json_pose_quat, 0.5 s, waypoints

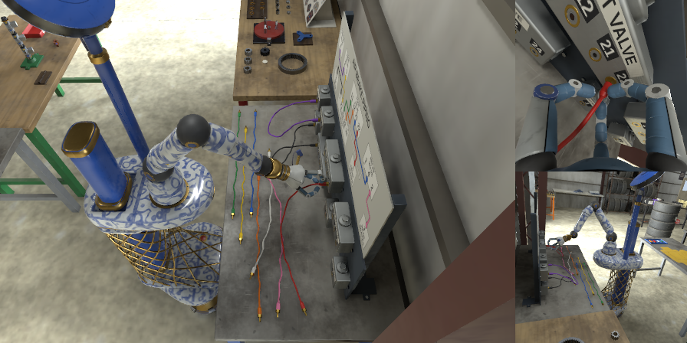R 657 -1 207, 88 1 -48, 25 -86 44, 21, tips 0 -18 133, 16 9 133, -16 9 133. Base. Camera 475 -745 1305, -4 59 -81, 100 3 -3
{"arm": {"position": [0.657, -0.001, 0.207], "rotation": [0.129, 0.828, 0.228, 0.495], "gripper": 0.021, "thumb": [0.000, -0.018, 0.133], "index": [0.016, 0.009, 0.133], "middle": [-0.016, 0.009, 0.133]}, "base": [0.000, 0.000, 0.000]}

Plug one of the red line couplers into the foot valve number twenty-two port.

{"arm": {"gripper": 0.007, "thumb": [0.000, -0.010, 0.133], "index": [0.013, 0.008, 0.133], "middle": [-0.007, 0.005, 0.133]}}
